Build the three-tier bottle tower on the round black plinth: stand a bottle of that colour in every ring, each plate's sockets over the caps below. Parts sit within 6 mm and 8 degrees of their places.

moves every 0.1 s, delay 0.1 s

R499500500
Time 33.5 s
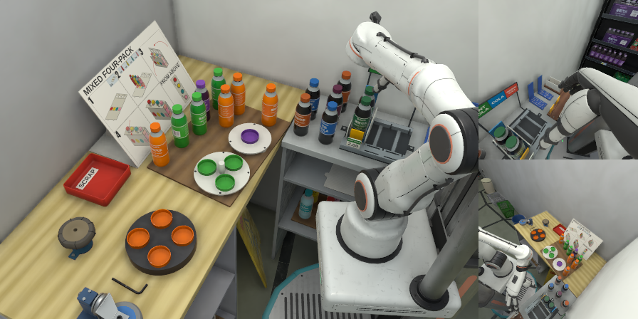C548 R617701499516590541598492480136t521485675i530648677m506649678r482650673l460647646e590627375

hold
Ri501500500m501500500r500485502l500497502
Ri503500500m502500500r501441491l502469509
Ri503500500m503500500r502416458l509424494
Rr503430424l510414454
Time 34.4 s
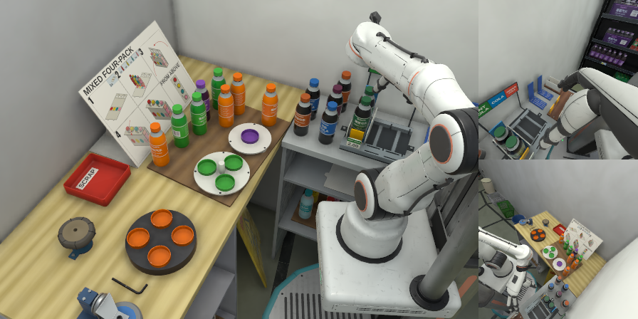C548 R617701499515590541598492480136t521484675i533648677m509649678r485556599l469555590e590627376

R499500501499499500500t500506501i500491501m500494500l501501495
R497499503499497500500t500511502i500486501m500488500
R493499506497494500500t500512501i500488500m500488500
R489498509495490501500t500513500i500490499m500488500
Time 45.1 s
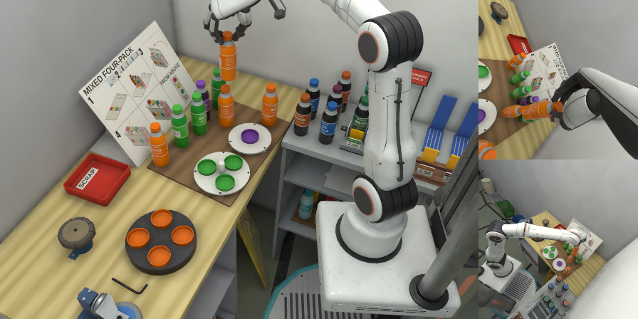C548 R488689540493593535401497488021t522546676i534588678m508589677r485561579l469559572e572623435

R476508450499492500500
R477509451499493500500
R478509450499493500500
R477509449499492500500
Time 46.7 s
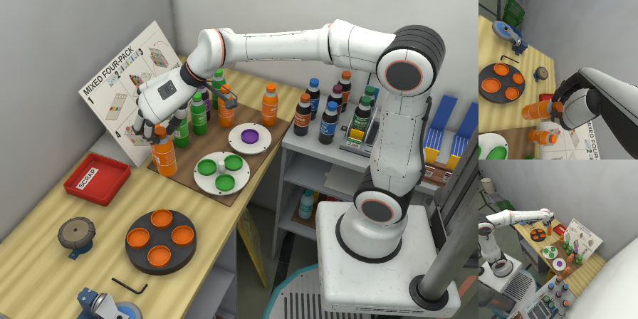C548 R447707455480594528416498446021t521546676i534588678m508589677r485561579l469559572e575619417

R477508452499493501500
R477509453499493501500
R477510453499492501500
R479514455499493501500
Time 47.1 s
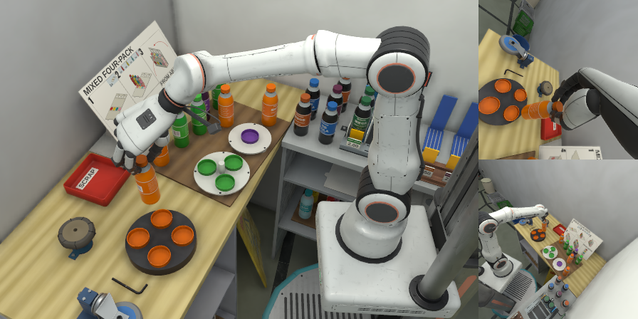C548 R436711434478594525423499437021t521546676i534588678m508589677r485561579l469559572e568620417

R482517461499496502500
R487519471499498502500
R492520483
R496517492
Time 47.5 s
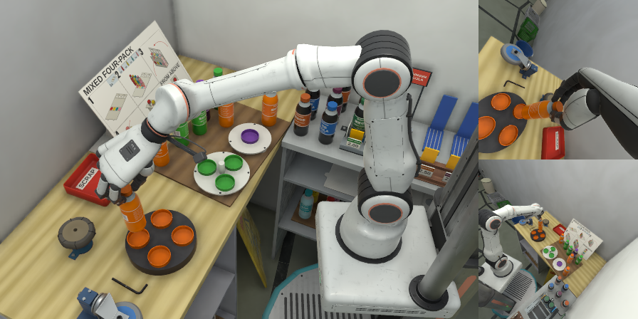C548 R430720421476594524425498434021t521546676i534588678m508589677r485561579l469559572e562622416

R499513498
R501508500
R501504501
hold
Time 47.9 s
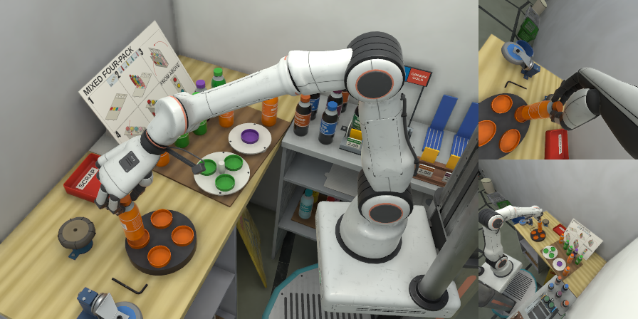C548 R429725420475594524425497434021t521546676i534588678m508589677r485561579l469559572e560622416

R501499501500499500500
hold
hold
hold
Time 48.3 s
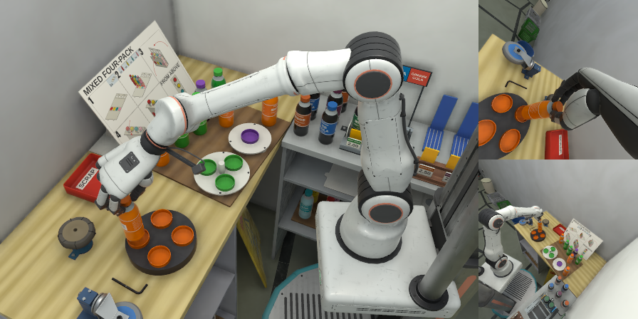C548 R429725420475594524426497433021t521546676i534588678m508589677r485561579l469559572e559622416

hold
R502498501
hold
R502498501
hold
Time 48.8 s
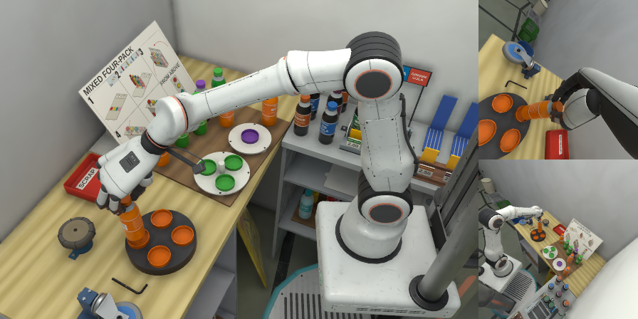C548 R429725420475594524426497433021t521546676i534588678m508589677r485561579l469559572e560622417

hold
R502504503
R502509505499501500500
R502513504498500499500
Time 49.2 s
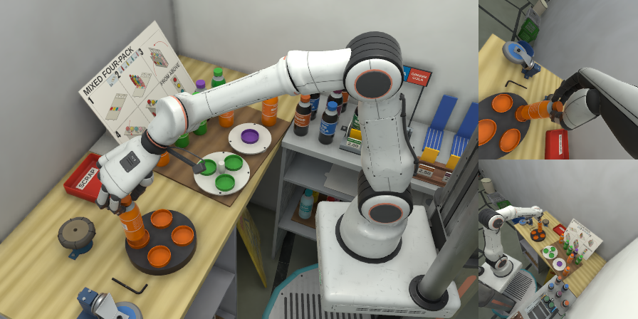C548 R429727421475594523426497433021t521546676i534588678m508589677r485561579l469559572e559623417

R501512502
R501511501499500500500
R501509500t500518495i499490497m500491497
R501504500t500506498i500497499m500497499
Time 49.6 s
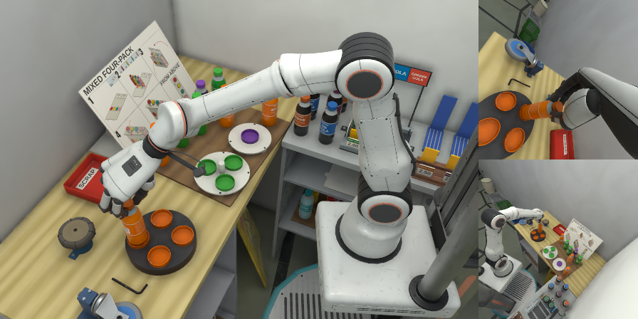C548 R429733422476595521426496433021t521546676i534588678m508589677r485561579l469559572e556624418

Rt500499500i500501500m500501500
Rt500499500i499502500m500501500
Rt500499500i499502500m500502500
Rt500498500i500502500m500502500
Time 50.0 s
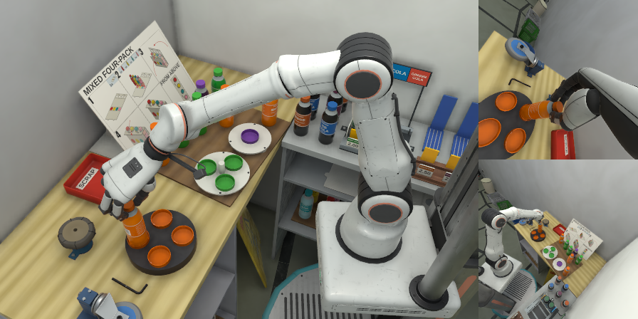C548 R429733422476595521425496433025t521544676i534590678m508591678r485561579l469559572e556624418

Rt500494500i500506500m500506500r500499502l500499502
Rt500493500i500507500
Ri500505500r500497508l501497507
Rt501498500r500498506l501499504
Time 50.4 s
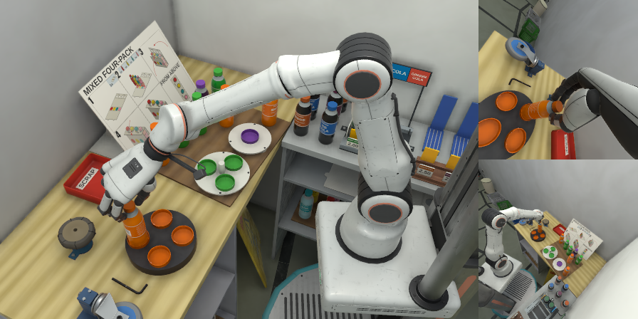C548 R429733422476595521426496433038t521537676i534596678m508596678r485560582l468558574e556624418

Rl501498508
Rr500500503l501499506
Rr500500503
Rr500500503
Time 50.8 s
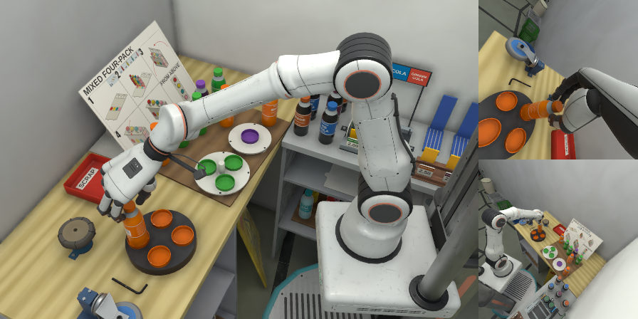C548 R429733422476595521426496433039t521536676i534597678m508597678r486558589l469555583e556624418

Rr500500503l501500501
R502498500t500496500i500503500m501504500r500500503
R501493500t500494500i500505500m501505500
R501486501r500499502
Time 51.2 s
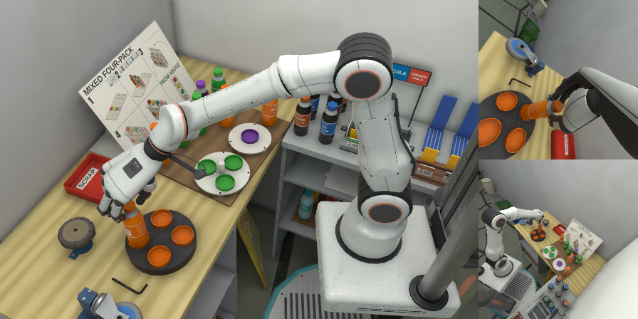C548 R429732422476595521426496433046t521533676i534600678m509600678r486558593l470555585e556624418

R501474501m500502500
R501465504
R502459513500502500500
R503459525500504500500
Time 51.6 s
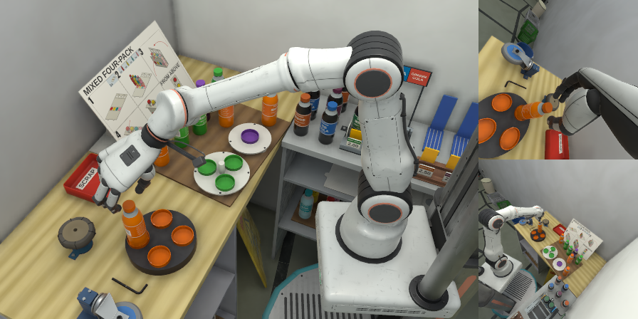C548 R429718424476595522425496434050t521531676i534602678m509602678r486557594l470555585e562622417

R504471538501505500500
R505484548501505500500
R505495554501506500500
R505501554500506500500
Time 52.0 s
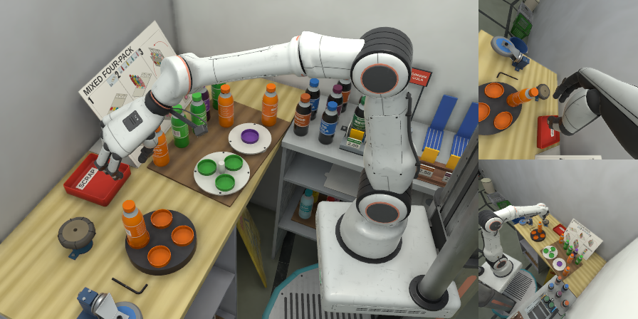C548 R431710443477594524420496440050t521531676i534602678m509602678r486557594l470555585e564622420

R505504553501506500500
R506505554502506500500
R506504552501506500500
R506504553501507500500
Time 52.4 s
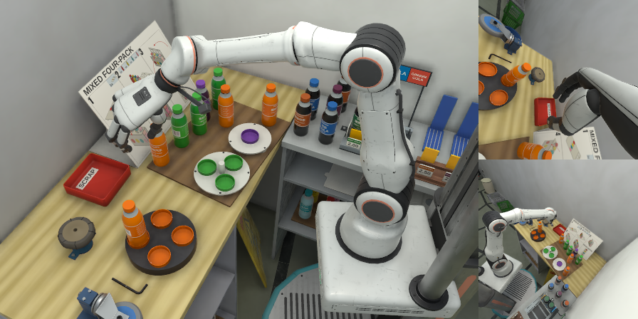C548 R433712467479594526415496447050t521531676i534602678m509602678r486557594l470555585e560623425

R505505553502507500500
R505506552502506500500
R505510547501505500500
R505514542501505500500
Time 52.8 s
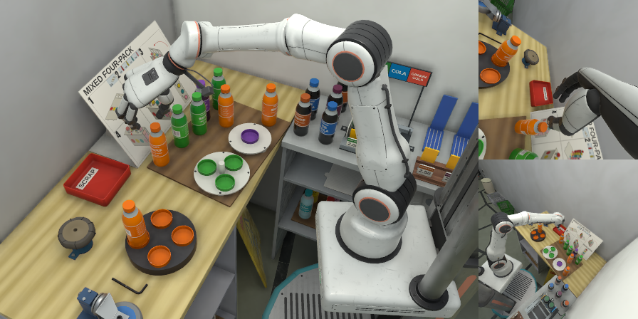C548 R435715489482594528411497455050t521531676i534602678m509602678r486557594l470555585e555626433

R504517530
R503518519502502501500
R501517509
R501513503
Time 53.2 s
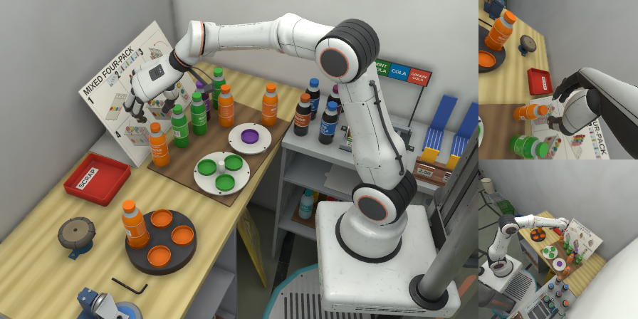C548 R436723499483594530409497458050t521531676i534602678m509602678r486557594l470555585e552629438

R501509500
R502505499
hold
R501499499500500500500
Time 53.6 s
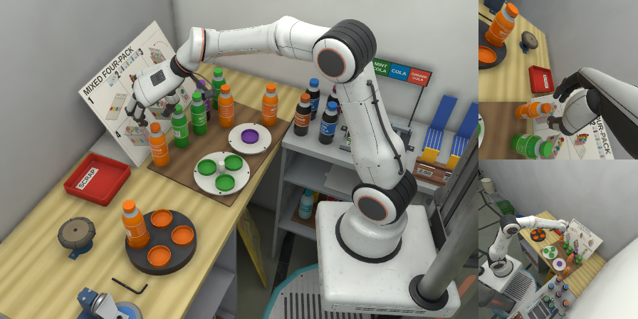C548 R436726500483594531409497458050t521531676i534602678m509602678r486557594l470555585e552629439

hold
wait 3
R501499499
R501499498
hold
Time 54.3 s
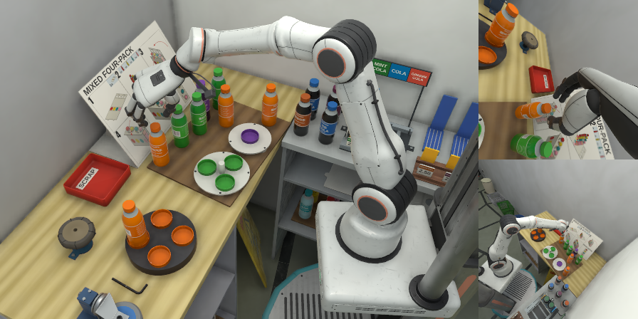C548 R436726499483594530409497458050t521531676i534602678m509602678r486557594l470555585e551629439

hold
hold
R501503500
R501508500t500506499i500497499m500497499r500500499l500500499
R501515500t500502500i500498500m500498500r500501500l501500500
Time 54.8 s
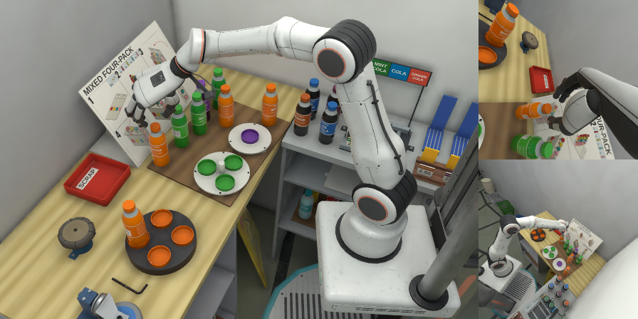C548 R436728499483594530409497458049t521532676i534601678m509602678r486557594l470555584e551630439

R502518500t500504500m500498500
R502518500t501512498i499494499m500494498r500501497l500501498
R501515499t500498501i500501500m500499500r500499500l500500501
R501511500t500506499i500496499m500496499r500500499l500500499
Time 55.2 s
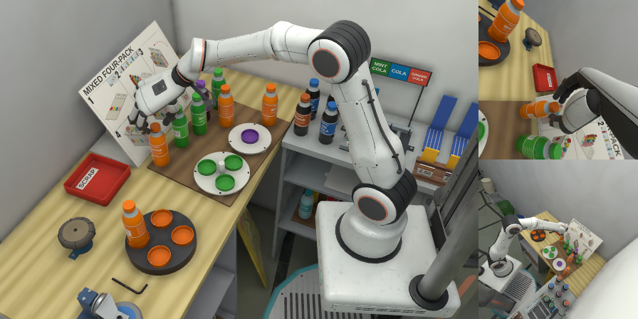C548 R436736500483594530409497458035t522540675i533597677m509596676r486557592l470556583e549631441

R501507499t499494502i501502501m500502502r500500502l500499501
R501503499t500497501
R501500499m500502501
hold
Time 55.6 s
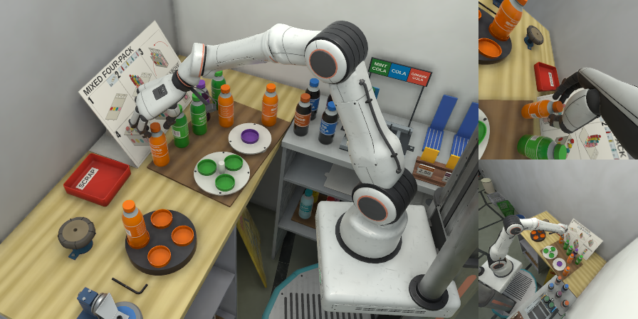C548 R436738499483594530409497458043t521535677i534599678m509598678r486557594l469555584e548632441

Rt500504500i500497500m500496500
Rt500510500i500492500m500491500
Rt500513500i500488500m500487500
Rt500512500i500488500m500487500
Rt500501499i499500500m500499499
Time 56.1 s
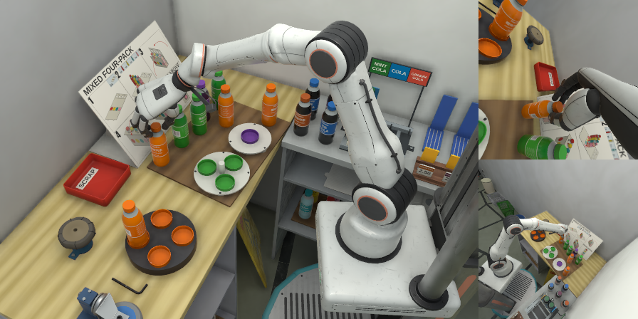C548 R436738500483594530409497458025t522544677i534589678m509589679r486557594l469555584e548632441

Rt501511496i499499498m499496496r500500497l501501498
Rt502521492i498495497m499492494r500500496l501501496
Rt501517495m499491496r500500496l502501496
Rt501516495i499492498m500489496r500500496l501501496
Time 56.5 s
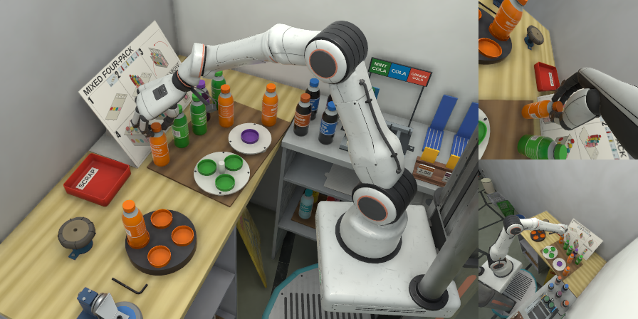C548 R436738500483594530409497458022t522546676i533589677m509590678r486557591l470556581e548632441

R501493500r500500496l501501497
R501487499r500501496l500501497
R501479499t500517495i499492498m499489496r500501496l500501497
R501475499r500501496l500501497
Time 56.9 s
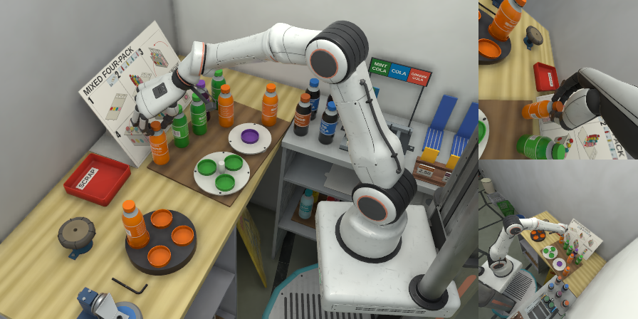C548 R436735499483594530409497458022t522546676i534588677m509589678r486558586l470557577e550631440

R501478500t501520493i498491497m499488495r499501496l500501497
R501486499t501523493i498490497m500487495r499501496l500501497
R501493499t501524492i498489496m500486494
Rr500502498l500501498
